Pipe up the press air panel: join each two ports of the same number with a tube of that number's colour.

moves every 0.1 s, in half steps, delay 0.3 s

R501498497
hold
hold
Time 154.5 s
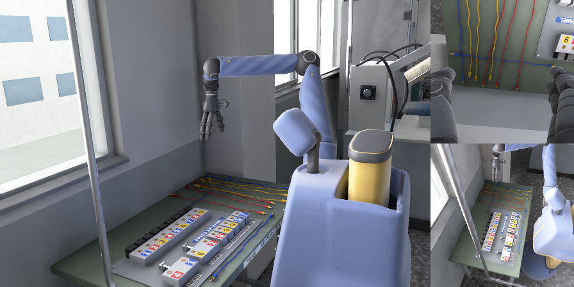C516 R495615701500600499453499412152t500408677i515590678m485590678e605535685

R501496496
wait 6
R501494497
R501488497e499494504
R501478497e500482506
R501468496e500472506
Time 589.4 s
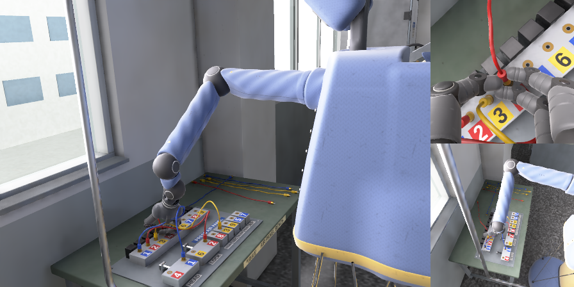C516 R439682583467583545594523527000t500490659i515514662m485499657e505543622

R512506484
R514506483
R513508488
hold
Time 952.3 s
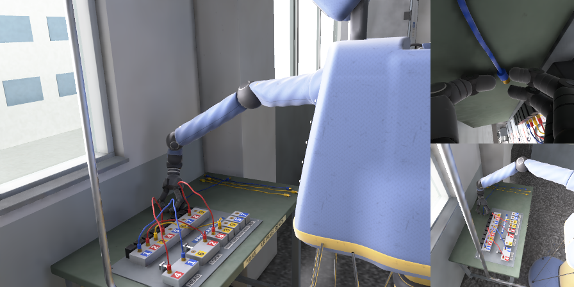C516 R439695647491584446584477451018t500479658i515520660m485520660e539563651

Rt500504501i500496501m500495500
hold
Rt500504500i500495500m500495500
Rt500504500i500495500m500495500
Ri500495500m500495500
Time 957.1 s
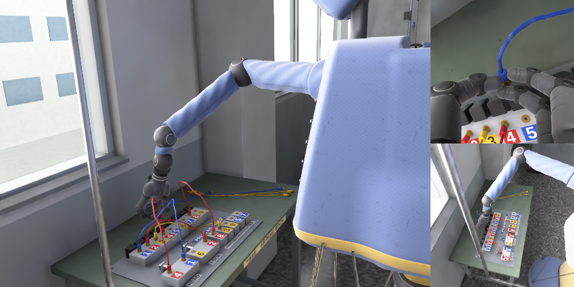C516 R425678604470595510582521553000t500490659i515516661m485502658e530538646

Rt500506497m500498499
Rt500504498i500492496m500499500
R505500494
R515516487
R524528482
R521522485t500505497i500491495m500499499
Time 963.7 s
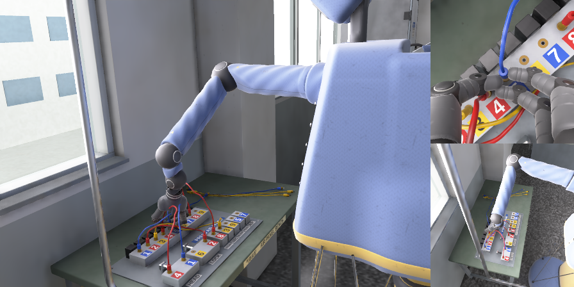C516 R446681591477589540596513526000t500489660i515517661m485500658e513540631

hold
R501494497
R501494497503500501500
R502496499505500503500
R500498500510500505500
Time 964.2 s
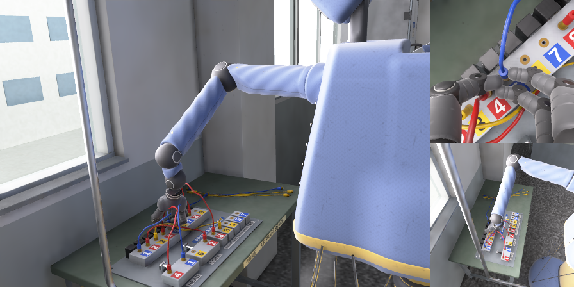C516 R446681591478589540596513526000t500489660i515517661m485500658e513540631

R499498498510498505500
R499498498510498505500t500514490i500486493m500495497
Rt500513491i500486494
hold
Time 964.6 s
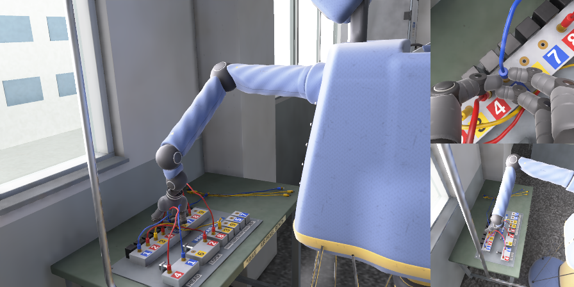C516 R445681591475586544595514527000t500489660i515517661m485500658e510540629

R501498497
hold
hold
hold
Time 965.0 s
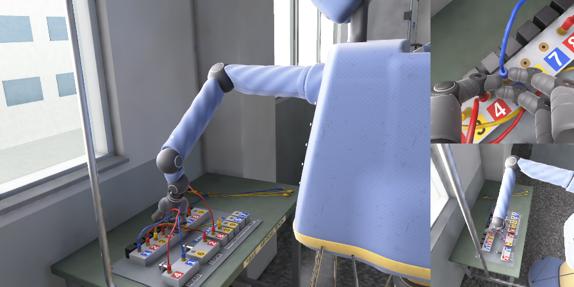C516 R445681592473584546595515528000t500489660i515517662m485500658e509541628

R501498497503500503500
R501498497506500505500
R501500496505500503500
R501502497
R501502497
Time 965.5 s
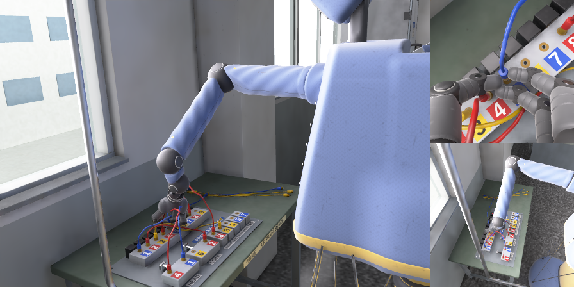C516 R445681592472583547595516528000t500489660i515517662m485500658e508541627

R501500497
R501500496
R501502496
R501502497t500514490i500485493
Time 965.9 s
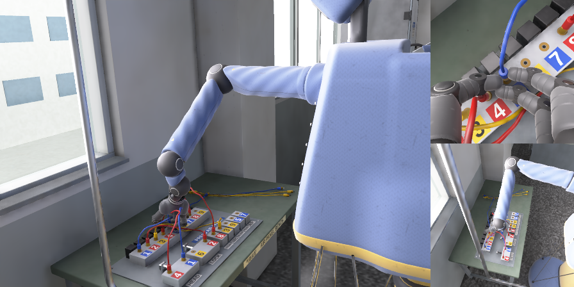C516 R445682592471583548595516528000t500489660i515517662m485500658e508542626

R504502499t500516488i500484491m500493495
R503504497t500518486i500482490m500491494
Rt500520485i500480489m500490493
Rt500522483i500478488m500488492
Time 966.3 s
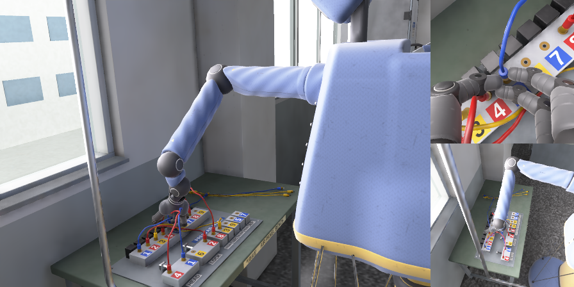C516 R445682592471583548594516528000t500489660i515517662m485500658e508542626

Rt500524481i500476487m500487491
hold
hold
R503504495m500488490
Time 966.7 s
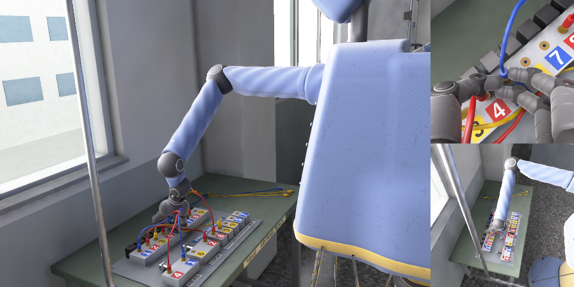C516 R446682591471583548594516528000t500490660i515517662m485499658e508542626

R504504492
R506504492
R506504492
hold
R504506492
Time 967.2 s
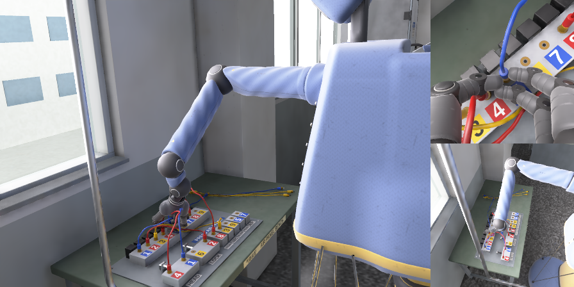C516 R446682591471582549594517528000t500490660i515517662m485499658e507542626

hold
hold
hold
hold
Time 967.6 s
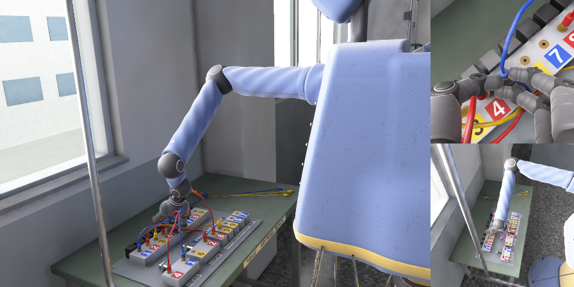C516 R446682591471582549594517528000t500490660i515517662m485499658e507543625

hold
R503502497t500523482i500477487m500488491
R501500497t500515487i500483490m500496495
Rt500501495i500493496m500510500
